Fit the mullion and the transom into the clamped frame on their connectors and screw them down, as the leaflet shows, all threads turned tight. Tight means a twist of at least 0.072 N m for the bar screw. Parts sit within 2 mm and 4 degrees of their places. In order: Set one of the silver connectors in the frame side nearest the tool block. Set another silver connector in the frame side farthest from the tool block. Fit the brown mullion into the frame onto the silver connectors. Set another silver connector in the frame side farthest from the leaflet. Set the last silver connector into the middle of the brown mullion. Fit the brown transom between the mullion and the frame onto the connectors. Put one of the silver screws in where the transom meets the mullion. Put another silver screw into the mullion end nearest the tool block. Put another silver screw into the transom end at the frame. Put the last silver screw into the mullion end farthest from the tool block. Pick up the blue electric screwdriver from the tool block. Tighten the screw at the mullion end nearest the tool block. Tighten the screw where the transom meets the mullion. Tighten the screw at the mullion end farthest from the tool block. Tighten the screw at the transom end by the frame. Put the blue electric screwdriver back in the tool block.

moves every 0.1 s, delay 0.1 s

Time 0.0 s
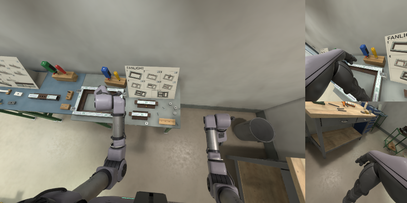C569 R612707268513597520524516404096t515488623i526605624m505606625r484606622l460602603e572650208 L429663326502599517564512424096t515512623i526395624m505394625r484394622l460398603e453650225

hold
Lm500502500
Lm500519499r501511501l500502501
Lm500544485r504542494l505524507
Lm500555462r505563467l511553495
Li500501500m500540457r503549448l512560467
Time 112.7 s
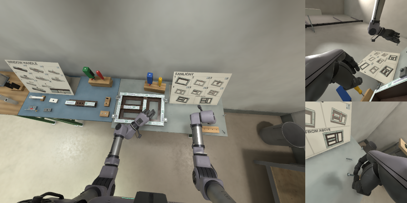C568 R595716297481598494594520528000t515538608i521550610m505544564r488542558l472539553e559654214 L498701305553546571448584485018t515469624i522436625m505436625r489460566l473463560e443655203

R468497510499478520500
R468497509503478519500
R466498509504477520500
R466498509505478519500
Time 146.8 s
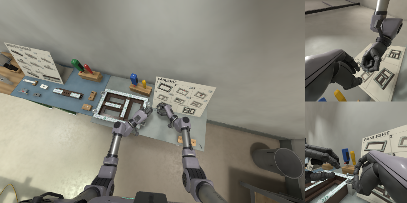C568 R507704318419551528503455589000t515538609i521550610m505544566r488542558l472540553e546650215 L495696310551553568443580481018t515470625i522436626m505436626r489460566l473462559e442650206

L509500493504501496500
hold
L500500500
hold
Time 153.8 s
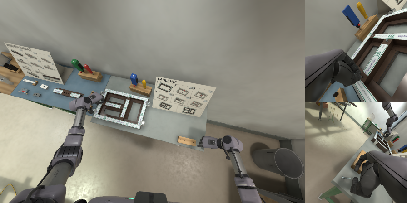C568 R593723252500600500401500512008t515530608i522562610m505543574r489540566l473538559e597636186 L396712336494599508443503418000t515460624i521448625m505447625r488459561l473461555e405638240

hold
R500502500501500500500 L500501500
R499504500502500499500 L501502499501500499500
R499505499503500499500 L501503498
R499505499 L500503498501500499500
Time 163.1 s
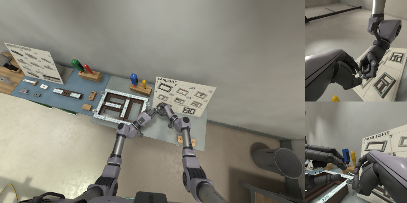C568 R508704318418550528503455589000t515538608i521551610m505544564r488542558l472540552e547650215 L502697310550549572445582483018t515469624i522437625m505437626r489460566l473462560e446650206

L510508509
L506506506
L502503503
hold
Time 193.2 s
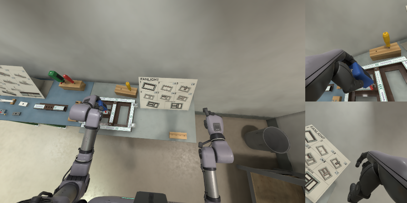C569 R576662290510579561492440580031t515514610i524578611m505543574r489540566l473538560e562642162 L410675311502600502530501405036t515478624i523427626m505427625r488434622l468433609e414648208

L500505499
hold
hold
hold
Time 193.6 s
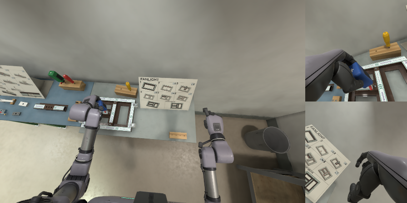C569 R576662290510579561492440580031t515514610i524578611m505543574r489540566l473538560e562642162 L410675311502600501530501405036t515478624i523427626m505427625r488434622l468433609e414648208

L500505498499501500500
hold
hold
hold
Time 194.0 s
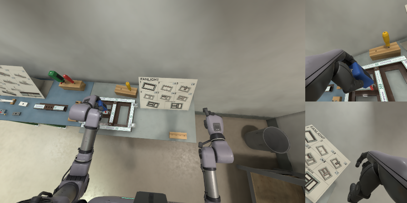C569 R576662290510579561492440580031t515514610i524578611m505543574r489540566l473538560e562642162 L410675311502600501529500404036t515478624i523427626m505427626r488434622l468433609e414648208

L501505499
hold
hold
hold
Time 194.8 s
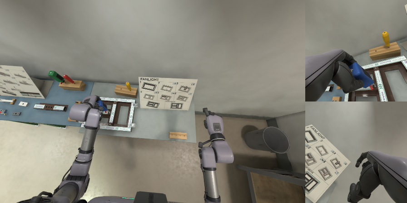C569 R576662290510579561492440580031t515514610i524578611m505543574r489540566l473538560e562642162 L410675311502600501529501404036t515478624i523427626m505427625r488434622l468433609e414648208

hold
hold
L501505498
hold
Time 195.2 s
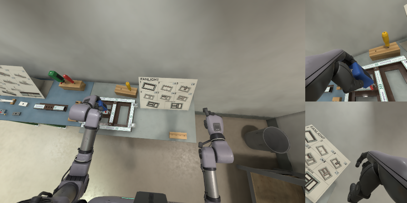C569 R576662290510579561492440580031t515514610i524578611m505543574r489540566l473538560e562642162 L410675311502600501528501404036t515478624i523428625m505427625r488434622l468433609e413648208

hold
hold
hold
L500505499499501500500
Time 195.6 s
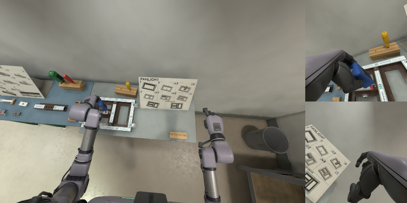C569 R576662290510579561492440580031t515514610i524578611m505543574r489540566l473538560e562642162 L410675311502600501528501404036t515478624i523428625m505427625r488434622l468433609e413648208

hold
hold
hold
hold
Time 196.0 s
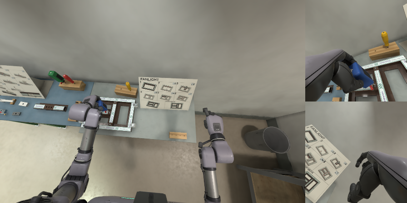C569 R576662290510579561492440580031t515514610i524578611m505543574r489540566l473538560e562642162 L410675311502600501527500404036t515478624i523428625m505427625r488434622l468433609e413648208

hold
L501504498
L501503498
L500500499
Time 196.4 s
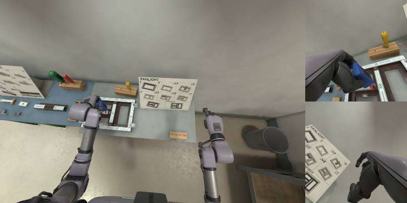C569 R576662290510579561492440580031t515514610i524578611m505543574r489540566l473538560e562642162 L410675311502600501527500404036t515478624i523428625m505427625r488434622l468433609e413648208

L500497499
L500493500
L500490500
L499493501501497499500
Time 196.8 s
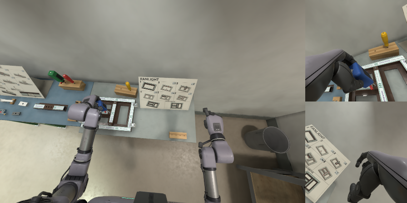C569 R576662290510579560492440580031t515514610i524578611m505543574r489540566l473538560e562642162 L411673311502600500527500404036t515478624i523428625m505427625r488434622l468433609e412647209

L499497501500494499500
hold
L501500501500498500500
L500500500
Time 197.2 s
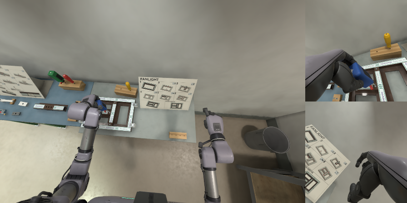C569 R576662290510579561492440580031t515514610i524578611m505543574r489540566l473538560e561642162 L410672311503600501533500405036t515478624i523428625m505427625r488434622l468433609e413648210

hold
hold
L499500500
L498502501
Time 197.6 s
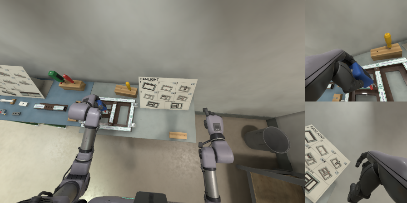C569 R576662290510579560492440580031t515514610i524578611m505543574r489540566l473538560e562642162 L410672311503600501533500406036t515478624i523428625m505427625r488434622l468433609e414648210

L498503501500501500500
L499503501
L499502501
L500501501
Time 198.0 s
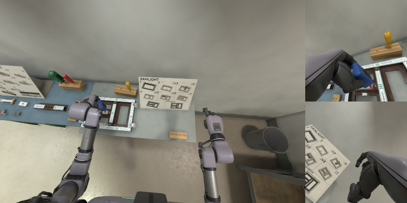C569 R576662290510579560492440580031t515514610i524578611m505543574r489540566l473538560e562642162 L410674311503600501533500405036t515478624i523428625m505427625r488434622l468433609e413648209

L500500500
L500500500
hold
hold
hold
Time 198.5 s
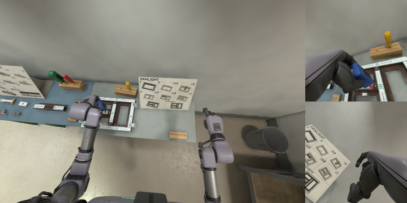C569 R576662290510579560492440580031t515514610i524578611m505543574r489540566l473538560e562642162 L410675311503600501533500405036t515478624i523428625m505427625r488434622l468433609e413648209

hold
L500500500
L500503499
L500506499
L501507499
L501508499
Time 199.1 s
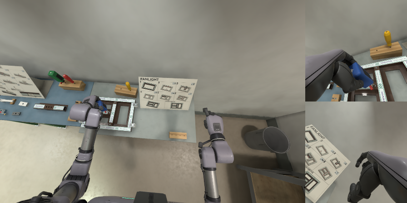C569 R576662290510579560492440580031t515514610i524578611m505543574r489540566l473538560e562642162 L410676311503600501533500405036t515478624i523428625m505427625r488434622l468433609e414648209

L501507497
hold
L500506497499501500500
hold
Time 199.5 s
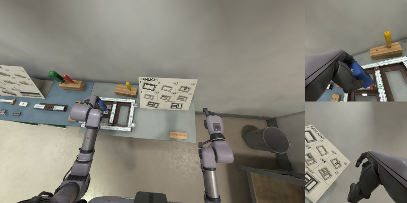C569 R576662290510579561492440580031t515514610i524578611m505543574r489540566l473538560e562642162 L410676311503600501533500406036t517478624i523428625m505428625r488434622l468433609e415648208

L501505498t501460485m500514496
L501499500500500500500
hold
Lt498460484
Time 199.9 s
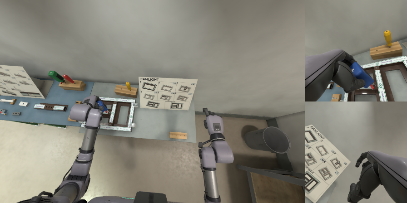C569 R576662290510579560492440580031t515514610i524578611m505543574r489540566l473538560e562642162 L410676311503600501533500406035t520479625i523427625m505429625r488434622l468433609e414648209

hold
Lt495459484m500511496
hold
L500500500
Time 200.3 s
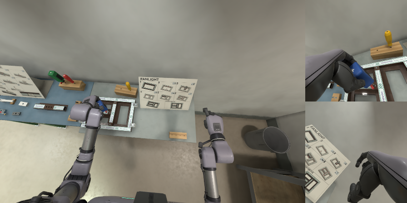C569 R576662290510579560492440580031t515514610i524578611m505543574r489540566l473538560e562642162 L410676311503600501534500406035t519479625i523428625m505429625r488434622l468433609e415648209

L499500500500501500500t501460485m500515495
L499500500500495500500
L500499500500488500500
L501494500500486500500
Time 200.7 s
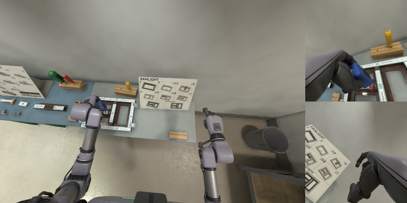C569 R576662290510579560492440580031t515514610i524578611m505543574r489540566l473538560e562642162 L410676311503600501537500407036t513478624i523428625m505427626r488434622l468433609e416649209

L500488499500487500500t508461485
L500483494500490500500
L502483486500492500500
L506489468500489500500
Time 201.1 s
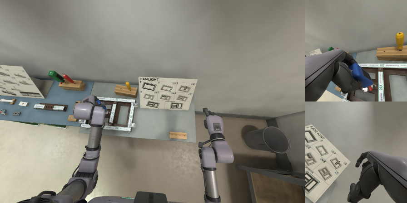C569 R576662290510579561492440580031t515514610i524578611m505543574r489540566l473538560e561642162 L410671310503600502554500416036t511478624i523429625m505427626r488434622l468433609e422650211

L508495452500484500500
L509502450499483499500t508460484
L507506462499487499500
L503508480499493500500
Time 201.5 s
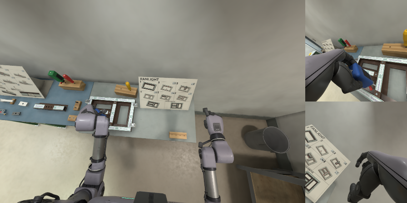C569 R576662290510579560492440580031t515514610i524578611m505543574r489540566l473538560e562642162 L413669292503600502570500429036t512478624i523429625m505427626r488434622l468433609e433651198

L500510493t509460484
L500507499500499500500
hold
hold
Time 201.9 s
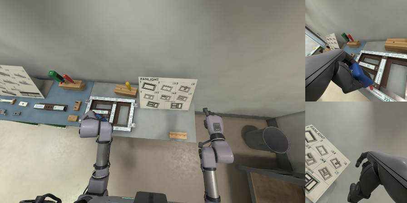C569 R576662290510579560492440580031t515514610i524578611m505543574r489540566l473538560e562642162 L414673287503600502575499434036t514479624i523428625m505428626r488434622l468433609e437650192

hold
L499501501499501500500
L499502501
L499502501499500501500
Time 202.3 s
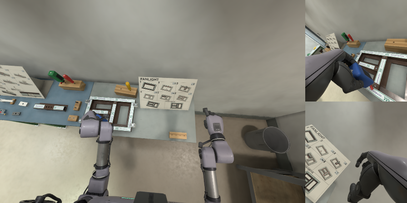C569 R576662290510579560492440580031t515514610i524578611m505543574r489540566l473538560e562642162 L414673287503600502575499433036t515479625i523428625m505428626r488434622l468433609e437650193

L500502500
L500502500
L500501500
hold
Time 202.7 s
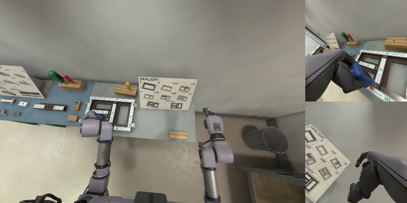C569 R576662290510579560492440580031t515514610i524578611m505543574r489540566l473538560e561642162 L414674287502600501575499434036t515479625i523428625m505428626r488434622l468433609e437650193

hold
L500500500
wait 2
L500502500
L501504500
L501504499
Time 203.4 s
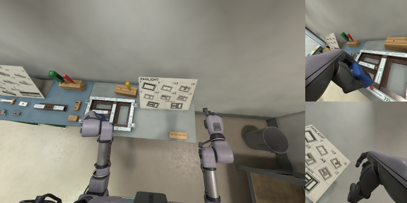C569 R576662290510579561492440580031t515514610i524578611m505543574r489540566l473538560e562642162 L414675287502600501575499434036t515479624i523428625m505428626r488434622l468433609e437650193

L501505498
L501505498
L502504498
L502504498499501500500
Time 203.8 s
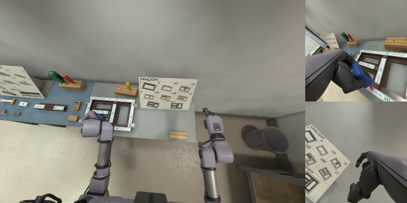C569 R576662290510579561492440580031t515514610i524578611m505543574r489540566l473538560e562642162 L414675287502600501575499434036t515479624i523428625m505428625r488434622l468433609e438650192

hold
L500505499
hold
hold
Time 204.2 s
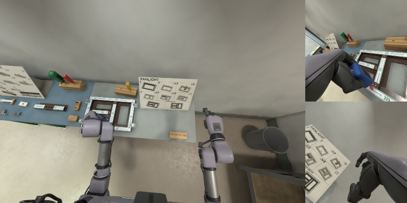C569 R576662290510579561492440580031t515514610i524578611m505543574r489540566l473538560e562642162 L414675287502600501574499433036t516479624i523428625m505428625r488434622l468433609e438650192

L501504498
hold
hold
hold
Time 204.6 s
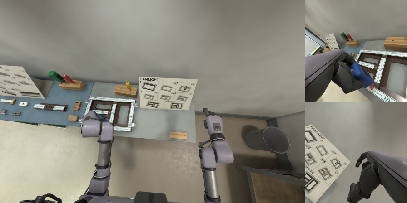C569 R576662290510579561492440580031t515514610i524578611m505543574r489540566l473538560e562642162 L414675287502600501574499433036t516479624i523428625m505428625r488434622l468433609e438650192

L501505499
hold
L500505499499501499500
hold
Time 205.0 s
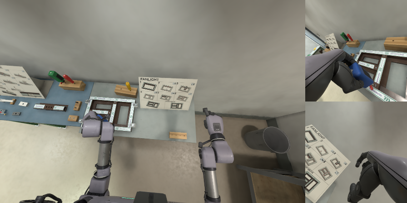C569 R576662290510579561492440580031t515514610i524578611m505543574r489540566l473538560e562642162 L414675287502600501574499433036t516479624i523428625m505428625r488434622l468433609e438650192

hold
L501504498500500500500
hold
hold
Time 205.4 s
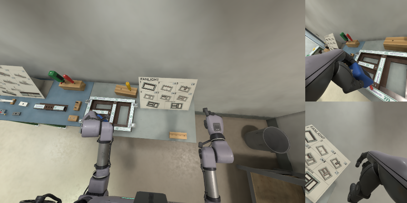C569 R576662290510579561492440580031t515514610i524578611m505543574r489540566l473538560e562642162 L414675287502600501574499432036t516479624i523428625m505428625r488434622l468433609e437650192

L501505499t505460484
L501505499499501500500
hold
hold
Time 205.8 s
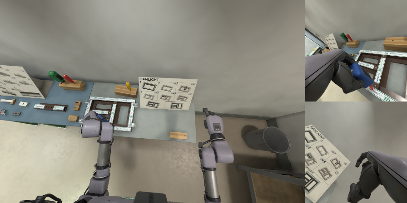C569 R576662290510579561492440580031t515514610i524578611m505543574r489540566l473538560e562642162 L414675287502600501573499432036t515479624i523428625m505428625r488434622l468433609e437650192

hold
hold
hold
hold
